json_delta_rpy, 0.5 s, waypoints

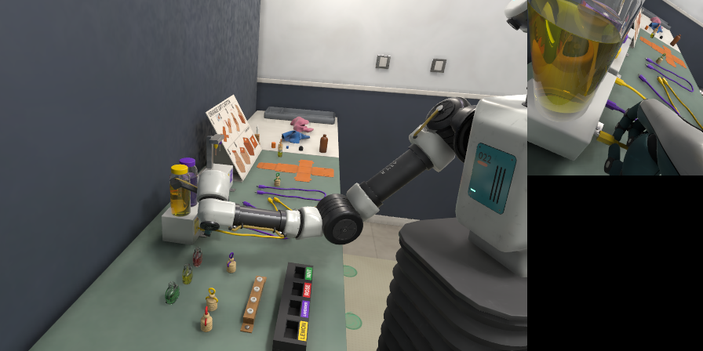R 545 -409 27, 15 -8 -99, -45 -89 0, 0, tips 18 36 106, 19 54 107, 7 45 63, -10 43 56, -22 42 51. Base. Camera 632 512 573, -22 -90 -37, -97 22 5

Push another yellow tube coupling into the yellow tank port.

{"arm": {"position": {"x": 7.9, "y": -2.4, "z": 1.2}, "rotation": {"roll": -2.2, "pitch": -4.3, "yaw": 0.0}, "thumb": {"thumb_x": 1.4, "thumb_y": 13.1, "thumb_z": -7.5}, "index": {"index_x": 2.0, "index_y": -12.9, "index_z": -8.0}, "middle": {"middle_x": 0.0, "middle_y": 0.1, "middle_z": 0.6}, "ring": {"ring_x": -0.2, "ring_y": -0.5, "ring_z": 0.3}, "little": {"little_x": 0.5, "little_y": -0.5, "little_z": 0.3}}}
